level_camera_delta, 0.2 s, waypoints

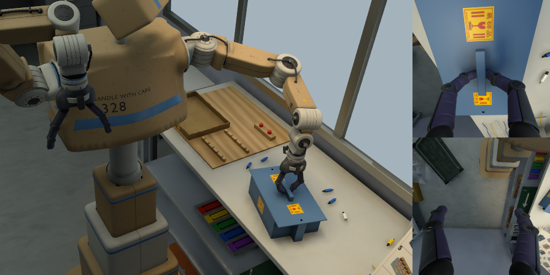R -265 711 938, 0 100 0, 85 0 53, 126, tips 0 -74 146, 0 74 147. L 367 1114 1219, -2 100 0, 97 2 26, 9, tips 0 13 145, 0 -12 146. Base. Camera 1222, 4 59 80, 100 -7 0

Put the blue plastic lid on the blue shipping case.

R500500500500500500500 L499502501500500500514t500508500i500491500 B500500500
